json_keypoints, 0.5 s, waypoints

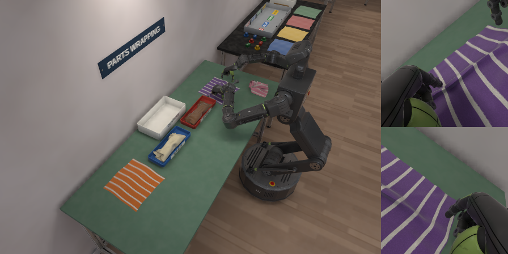R 554 -128 55, 0 9 -100, 100 0 0, 54, tips 15 0 124, 15 94 125, 7 44 74, -10 41 66, -21 39 60. L 541 57 28, 15 -17 -97, -95 25 -19, 66, tips 15 9 124, 15 -102 125, 6 -44 74, -10 -40 66, -22 -40 59. Base. Camera -159 1555 1407, 37 -58 -73, -85 -53 -1
{"right": {"points": [553.8, -139.1, 174.8, 517.0, -128.4, 55.2, 590.9, -128.4, 55.3], "thumb": [14.6, -0.2, 124.3], "index": [14.8, 93.7, 125.4], "middle": [6.6, 43.9, 73.9], "ring": [-9.6, 40.5, 65.6], "little": [-21.3, 38.9, 59.5]}, "left": {"points": [523.1, 78.2, 144.5, 500.5, 68.2, 19.4, 582.3, 46.6, 36.0], "thumb": [14.9, 8.5, 124.1], "index": [14.9, -101.9, 125.0], "middle": [6.2, -43.7, 74.4], "ring": [-9.6, -40.5, 65.8], "little": [-21.7, -39.5, 59.1]}, "base": [0.0, 0.0, 0.000]}

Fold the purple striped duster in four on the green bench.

{"right": {"points": [553.6, -140.0, 174.5, 516.4, -128.3, 55.0, 591.3, -128.9, 55.1], "thumb": [14.7, -0.2, 124.3], "index": [14.8, 93.9, 125.4], "middle": [6.6, 43.8, 73.9], "ring": [-9.7, 39.9, 65.6], "little": [-20.9, 39.6, 59.0]}, "left": {"points": [523.1, 78.1, 142.3, 500.6, 67.6, 17.3, 581.9, 46.0, 33.9], "thumb": [14.5, 7.6, 124.7], "index": [14.9, -102.0, 125.0], "middle": [6.3, -43.7, 74.5], "ring": [-9.6, -40.6, 65.9], "little": [-21.5, -39.8, 58.7]}, "base": [0.1, -0.6, 0.000]}
